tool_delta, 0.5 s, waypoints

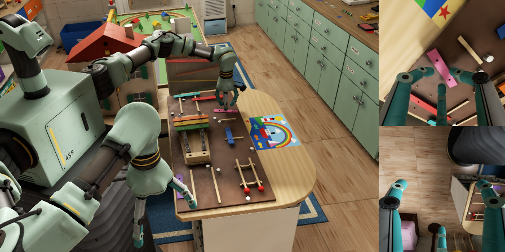R -116 565 465, 0 100 0, 35 0 93, 142, tips 0 -82 147, 71 41 147, -71 41 147. L 113 819 1275, 0 100 -1, -17 -1 -99, 36, tips 0 26 146, 23 -13 147, -22 -13 147. Base. Camera 863, -4 59 81, 100 7 0

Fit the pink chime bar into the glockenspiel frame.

R500500500500500500500 L498499521500500500501t500501500 B500500500
